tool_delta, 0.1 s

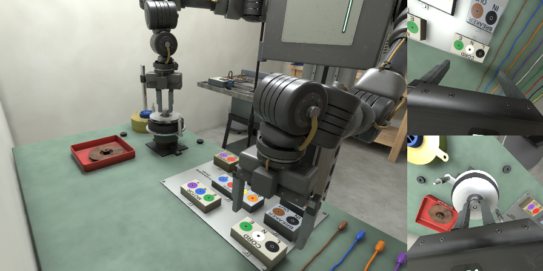R -122 247 788, 0 100 0, 100 0 -3, 25. L 118 294 318, 0 100 0, 74 0 -67, 110. Base. Camera 1253, 1 40 92, 100 -3 0

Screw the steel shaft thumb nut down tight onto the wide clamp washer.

R501500500500500501540 L500500500 B500500500
